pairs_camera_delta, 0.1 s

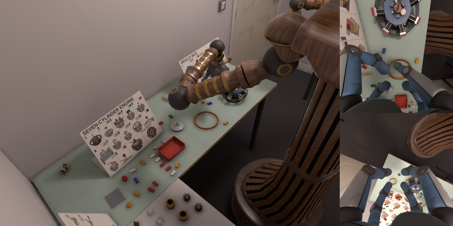R 722 -404 1547, 9 71 70, -90 36 -26, 43, tips 0 -32 179, 32 0 179, 0 31 179, -32 0 179. L 303 -162 1545, 16 70 69, 99 -7 -15, 15, tips 0 0 179, 34 0 132, 0 -34 132, -34 0 132. Base. Camera 1965, -9 -71 -70

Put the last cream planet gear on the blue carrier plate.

R: position x=+0 y=+0 z=+0 rotation rx=+0.1 ry=+0.1 rz=-0.1 grip=-1 thumb thumb_x=+0 thumb_y=-1 thumb_z=+0 index index_x=+0 index_y=+0 index_z=+0 middle middle_x=+0 middle_y=+0 middle_z=+0 ring ring_x=+0 ring_y=+0 ring_z=+0 | L: position x=-49 y=+35 z=-23 rotation rx=-1.4 ry=-6.9 rz=-9.4 grip=-1 index index_x=+0 index_y=+0 index_z=+0 middle middle_x=+0 middle_y=+0 middle_z=+0 ring ring_x=+0 ring_y=+0 ring_z=+0 | base forward=+0 left=+0 turn_left=+0.0
